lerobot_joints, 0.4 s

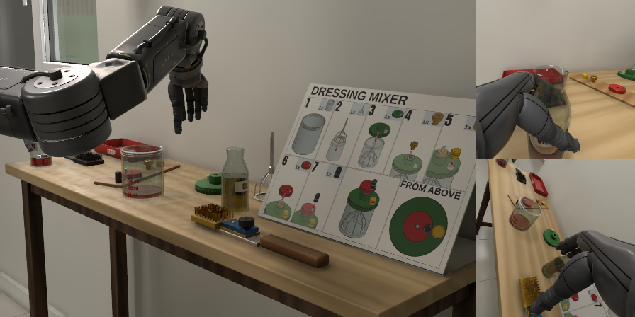R joints 47 84 -28 114 106 -69 -17, 447 -320 212, 6 6 -100, 70 70 8, 81, tips 13 -10 103, 18 89 104, 3 90 105, -11 90 102, -24 88 86. L joints -2 61 6 93 116 -49 -9, 501 367 68, 13 -75 -65, -98 1 -21, 77, tips 13 6 104, 18 -84 106, 3 -84 105, -11 -84 102, -23 -82 89. Torso joints 684. Base. Camera -256 -1255 394, 65 73 -21, 74 -67 1
{"right_j1.pos": 47.1, "right_j2.pos": 84.2, "right_j3.pos": -28.1, "right_j4.pos": 114.4, "right_j5.pos": 105.9, "right_j6.pos": -68.7, "right_j7.pos": -16.5, "right_grip.pos": 100, "right_thumb_x.pos": 12.6, "right_thumb_y.pos": -10.4, "right_thumb_z.pos": 103.3, "right_index_x.pos": 17.7, "right_index_y.pos": 89.0, "right_index_z.pos": 104.3, "right_middle_x.pos": 3.3, "right_middle_y.pos": 89.6, "right_middle_z.pos": 105.3, "right_ring_x.pos": -10.5, "right_ring_y.pos": 89.9, "right_ring_z.pos": 102.2, "right_little_x.pos": -23.7, "right_little_y.pos": 87.8, "right_little_z.pos": 85.8, "left_j1.pos": -2.4, "left_j2.pos": 61.1, "left_j3.pos": 5.8, "left_j4.pos": 92.6, "left_j5.pos": 116.0, "left_j6.pos": -48.9, "left_j7.pos": -9.5, "left_grip.pos": 95, "left_thumb_x.pos": 12.8, "left_thumb_y.pos": 5.7, "left_thumb_z.pos": 104.2, "left_index_x.pos": 17.8, "left_index_y.pos": -83.8, "left_index_z.pos": 105.6, "left_middle_x.pos": 3.1, "left_middle_y.pos": -83.8, "left_middle_z.pos": 105.1, "left_ring_x.pos": -10.9, "left_ring_y.pos": -84.3, "left_ring_z.pos": 102.1, "left_little_x.pos": -22.9, "left_little_y.pos": -82.2, "left_little_z.pos": 88.7, "t1.pos": 684.1, "forward.pos": 0.0, "left.pos": 0.0, "turn_left.pos": 0.0}

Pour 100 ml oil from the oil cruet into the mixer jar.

{"right_j1.pos": 47.1, "right_j2.pos": 84.2, "right_j3.pos": -28.0, "right_j4.pos": 114.4, "right_j5.pos": 105.9, "right_j6.pos": -68.7, "right_j7.pos": -16.5, "right_grip.pos": 100, "right_thumb_x.pos": 12.5, "right_thumb_y.pos": -10.3, "right_thumb_z.pos": 103.3, "right_index_x.pos": 17.8, "right_index_y.pos": 89.0, "right_index_z.pos": 104.3, "right_middle_x.pos": 3.3, "right_middle_y.pos": 89.6, "right_middle_z.pos": 105.3, "right_ring_x.pos": -10.6, "right_ring_y.pos": 89.9, "right_ring_z.pos": 102.2, "right_little_x.pos": -23.7, "right_little_y.pos": 87.8, "right_little_z.pos": 85.8, "left_j1.pos": -4.2, "left_j2.pos": 63.6, "left_j3.pos": 11.7, "left_j4.pos": 89.6, "left_j5.pos": 119.4, "left_j6.pos": -54.3, "left_j7.pos": -10.8, "left_grip.pos": 96, "left_thumb_x.pos": 12.7, "left_thumb_y.pos": 5.5, "left_thumb_z.pos": 104.1, "left_index_x.pos": 17.7, "left_index_y.pos": -83.8, "left_index_z.pos": 105.6, "left_middle_x.pos": 3.0, "left_middle_y.pos": -83.7, "left_middle_z.pos": 105.9, "left_ring_x.pos": -10.8, "left_ring_y.pos": -84.6, "left_ring_z.pos": 102.0, "left_little_x.pos": -23.3, "left_little_y.pos": -84.1, "left_little_z.pos": 87.5, "t1.pos": 684.1, "forward.pos": 0.1, "left.pos": 0.0, "turn_left.pos": 0.0}
